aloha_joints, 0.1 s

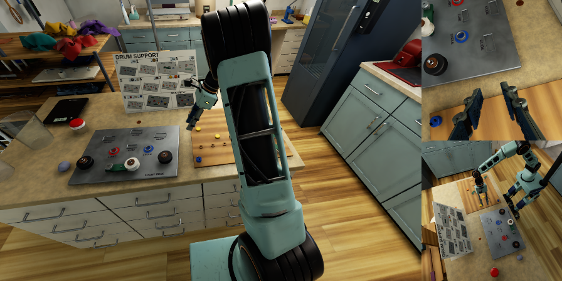R joints -14 37 -20 90 45 64 64, 572 129 97, 0 47 -88, 100 -1 -1, 37. Torso joints 336. Base. Camera -2 123 611, 66 -10 -74, -15 -99 0
[-0.236, 0.653, -0.345, 1.570, 0.790, 1.125, 1.121, 0.27, 0.336, 0.000, 0.000, 0.000]

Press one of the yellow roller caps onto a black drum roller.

[-0.178, 0.727, -0.345, 1.457, 0.792, 1.173, 1.109, 0.27, 0.336, 0.000, 0.000, 0.000]
